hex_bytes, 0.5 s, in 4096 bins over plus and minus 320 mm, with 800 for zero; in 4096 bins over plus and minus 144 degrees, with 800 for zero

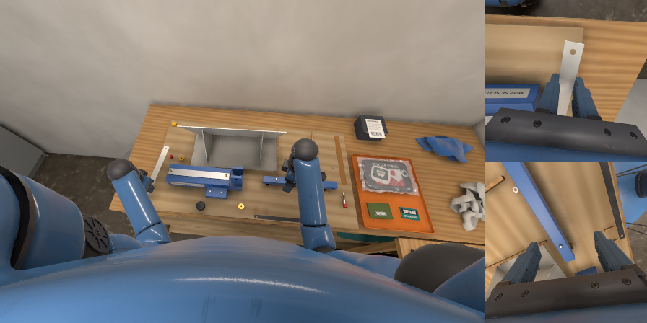R 189 754 313, 0 100 0, -36 0 -93, 86. L -402 818 298, -5 99 9, -97 -7 23, 24. Base. Camera 1711, 0 89 46, 100 0 0

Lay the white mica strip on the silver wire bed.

8008008008008008001667B36DD6107CE7CF9E7FF5800800800
